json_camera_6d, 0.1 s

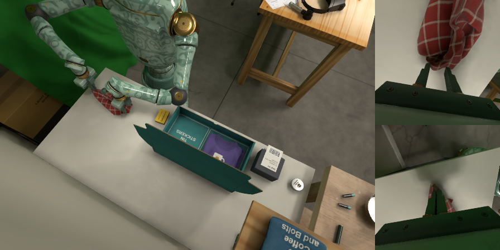R -529 -208 1203, 2 41 91, 48 -81 35, 2. L -332 -95 1168, -2 39 92, 47 -81 36, 36. Base. Camera 1864, 2 -39 -92
{"right": {"position": [-0.529, -0.208, 1.203], "rotation": [-0.879, -0.427, 0.212, 0.477, -0.807, 0.348], "gripper": 0.002}, "left": {"position": [-0.332, -0.095, 1.168], "rotation": [-0.884, -0.435, 0.168, 0.466, -0.810, 0.356], "gripper": 0.036}, "base": [0.000, 0.000, 0.000]}

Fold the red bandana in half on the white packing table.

{"right": {"position": [-0.529, -0.208, 1.203], "rotation": [-0.878, -0.428, 0.213, 0.478, -0.807, 0.348], "gripper": 0.000}, "left": {"position": [-0.332, -0.091, 1.180], "rotation": [-0.885, -0.436, 0.167, 0.466, -0.809, 0.359], "gripper": 0.036}, "base": [0.000, 0.000, 0.000]}
